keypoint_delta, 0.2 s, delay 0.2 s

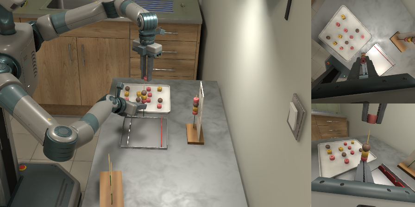R -29 944 1545, 56 44 70, 78 0 -62, 2. L -17 801 1561, 0 100 0, 79 0 -62, 21. Base. Camera 1005, 2 51 86, 100 -3 0

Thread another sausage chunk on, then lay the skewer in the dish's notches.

R501502500503500496496500502 L494501493497500503504500497 B500500500
